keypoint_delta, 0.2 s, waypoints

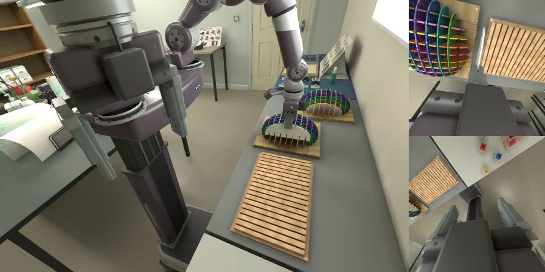R -94 137 190, 0 100 1, -75 0 -66, 94. L 285 449 647, 0 100 -1, -45 -1 -89, 2. Base. Camera 613, -8 58 81, 99 13 0

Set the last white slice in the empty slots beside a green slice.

R501500501 L524511555504501506500500498 B500499500
